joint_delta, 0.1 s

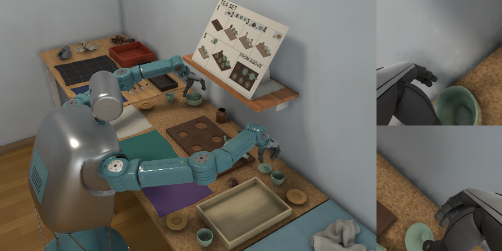R joints 126 41 -101 55 88 -58 18, 788 -365 63, 0 0 -100, 100 -2 0, 39, tips 15 22 124, 21 79 125, 4 73 125. L joints 122 23 -87 44 75 -66 26, 821 248 82, 0 1 -100, -100 -5 0, 96, tips 15 19 119, 21 -112 121, 4 -113 122. Torso joints 57. Base. Camera -155 -1162 1098, 45 67 -59, 84 -55 1

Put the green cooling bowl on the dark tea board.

R500500500500500500500501t500497500i500497500m500502500 L494503499506496505505500t500499500i500500500m500501500 B500500500
